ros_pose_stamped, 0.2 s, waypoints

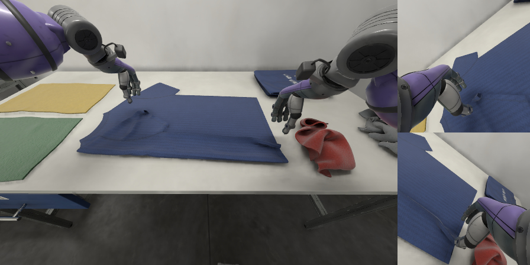R 491 -240 903, -17 1 -98, 98 -5 -17, 46, tips 15 17 125, 21 77 126, 4 77 126, -13 77 121. L 644 241 904, -8 1 -100, -100 5 8, 45, tips 15 -17 125, 21 -77 125, 4 -77 126, -12 -77 122. Base. Head 0 46. Camera 204 0 1160, 70 0 -72, 0 -100 0
right_pose: {position: {x: 0.4905, y: -0.2396, z: 0.9032}, orientation: {x: -0.722, y: -0.686, z: 0.061, w: 0.063}}
right_gripper: {position: 0.0455}
right_thumb: {thumb_x: 0.0150, thumb_y: 0.0166, thumb_z: 0.1246}
right_index: {index_x: 0.0212, index_y: 0.0772, index_z: 0.1256}
right_middle: {middle_x: 0.0043, middle_y: 0.0771, middle_z: 0.1255}
right_ring: {ring_x: -0.0126, ring_y: 0.0774, ring_z: 0.1215}
left_pose: {position: {x: 0.6439, y: 0.2414, z: 0.9038}, orientation: {x: 0.689, y: -0.724, z: -0.031, w: 0.029}}
left_gripper: {position: 0.0451}
left_thumb: {thumb_x: 0.0149, thumb_y: -0.0167, thumb_z: 0.1246}
left_index: {index_x: 0.0215, index_y: -0.0767, index_z: 0.1255}
left_middle: {middle_x: 0.0040, middle_y: -0.0769, middle_z: 0.1257}
left_ring: {ring_x: -0.0125, ring_y: -0.0775, ring_z: 0.1217}
base: {forward: 0.0000, left: 0.0000, turn_left: 0.000}
head: {pan: -0.001, tilt: 0.800}

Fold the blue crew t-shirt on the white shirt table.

right_pose: {position: {x: 0.4914, y: -0.2397, z: 0.9025}, orientation: {x: -0.722, y: -0.686, z: 0.062, w: 0.063}}
right_gripper: {position: 0.0453}
right_thumb: {thumb_x: 0.0146, thumb_y: 0.0166, thumb_z: 0.1246}
right_index: {index_x: 0.0211, index_y: 0.0766, index_z: 0.1256}
right_middle: {middle_x: 0.0043, middle_y: 0.0764, middle_z: 0.1255}
right_ring: {ring_x: -0.0125, ring_y: 0.0770, ring_z: 0.1215}
left_pose: {position: {x: 0.6447, y: 0.2412, z: 0.9030}, orientation: {x: 0.689, y: -0.724, z: -0.032, w: 0.029}}
left_gripper: {position: 0.0453}
left_thumb: {thumb_x: 0.0146, thumb_y: -0.0172, thumb_z: 0.1246}
left_index: {index_x: 0.0214, index_y: -0.0761, index_z: 0.1254}
left_middle: {middle_x: 0.0040, middle_y: -0.0763, middle_z: 0.1256}
left_ring: {ring_x: -0.0124, ring_y: -0.0768, ring_z: 0.1217}
base: {forward: 0.0216, left: -0.0021, turn_left: 0.000}
head: {pan: -0.004, tilt: 0.800}
